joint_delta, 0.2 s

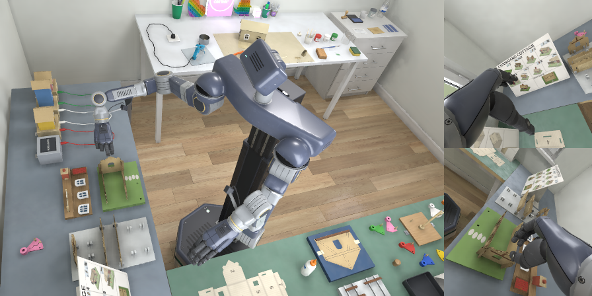R joints 86 70 -88 66 111 -82 -89, 408 -456 925, 1 6 -100, 44 89 6, 17, tips 15 31 124, 24 63 126, 6 63 125, -10 40 66, -21 40 59. L joints 16 35 -3 127 21 -115 -6, 450 221 1111, 18 -4 -98, -97 17 -18, 96, tips 15 12 123, 21 -106 124, 4 -106 125, -13 -107 122, -28 -104 102. Torso joints 638. Base. Camera 867 487 2147, -54 -40 -74, -72 68 17

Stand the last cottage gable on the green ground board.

R500508509506504491511501t500500500i500500500m500500500r500500500l499500500 L500500500499499500500500
